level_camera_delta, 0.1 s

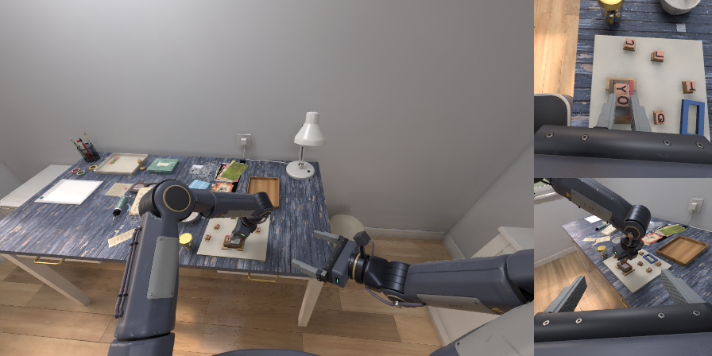R 114 526 319, -75 33 57, 62 6 78, 110. L -132 717 496, -50 86 8, 14 0 99, 19. Camera 796, 0 65 76, 100 0 0

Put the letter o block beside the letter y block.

R500500500500500500500 L501510498500494500481
